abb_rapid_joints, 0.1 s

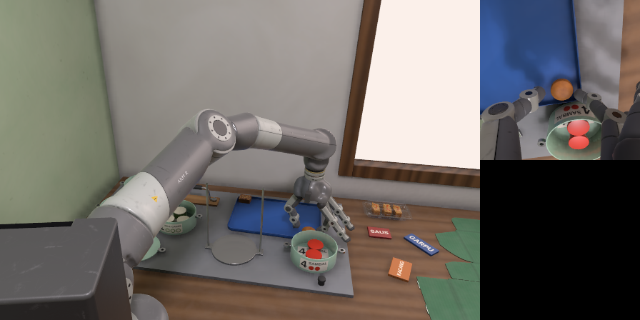R joints 24 73 -44 52 23 81 35, 614 -495 52, 0 0 -100, -48 -87 0, 51, tips 0 -38 176, 30 124 157, 0 36 178, -30 122 159. Torso joints 737. Base. Camera -344 -183 777, 89 -9 -45, -9 -100 1
MoveAbsJ [24.4,72.8,-43.9,52.2,22.7,81.1,35.2], vmax, fine, tool0;
g_MoveTo 50.7;
Set_thumb [0.0,-38.3,176.1];
Set_index [30.3,124.3,157.3];
Set_middle [0.0,35.6,178.0];
Set_ring [-30.3,122.5,159.0];
Set_torso [736.5];
Set_base [0.0,0.0,0.0];

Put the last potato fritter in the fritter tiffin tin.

MoveAbsJ [23.1,72.3,-43.9,53.5,22.9,80.4,35.9], vmax, fine, tool0;
g_MoveTo 50.6;
Set_thumb [0.0,-38.0,176.1];
Set_index [30.3,124.1,157.4];
Set_middle [0.0,35.3,178.0];
Set_ring [-30.3,124.9,156.8];
